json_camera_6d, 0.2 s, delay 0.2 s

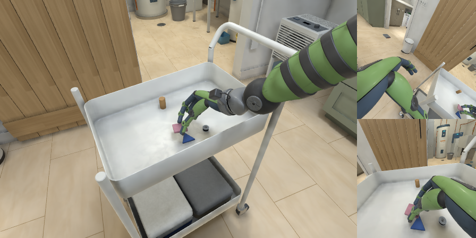R 12 17 615, -57 65 50, -24 -72 66, 15, tips 16 18 147, 15 61 144, 6 36 71. L -212 133 237, 39 -6 92, 92 6 -38, 118, tips 15 27 141, 23 -110 144, 6 -110 144. Camera 1171, -5 -72 -69
{"right": {"position": [0.012, 0.017, 0.615], "rotation": [-0.783, -0.260, -0.565, -0.237, -0.715, 0.658], "gripper": 0.015, "thumb": [0.016, 0.018, 0.147], "index": [0.015, 0.061, 0.144], "middle": [0.006, 0.036, 0.071]}, "left": {"position": [-0.212, 0.133, 0.237], "rotation": [0.033, -0.996, -0.079, 0.921, 0.061, -0.384], "gripper": 0.118, "thumb": [0.015, 0.027, 0.141], "index": [0.023, -0.110, 0.144], "middle": [0.006, -0.110, 0.144]}}

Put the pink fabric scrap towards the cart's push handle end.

{"right": {"position": [0.061, -0.024, 0.652], "rotation": [-0.818, -0.436, -0.374, 0.096, -0.745, 0.660], "gripper": 0.000, "thumb": [0.015, 0.028, 0.147], "index": [0.016, 0.050, 0.140], "middle": [0.007, 0.036, 0.067]}, "left": {"position": [-0.211, 0.133, 0.238], "rotation": [0.033, -0.996, -0.080, 0.922, 0.061, -0.383], "gripper": 0.118, "thumb": [0.015, 0.027, 0.141], "index": [0.023, -0.110, 0.144], "middle": [0.006, -0.110, 0.144]}}
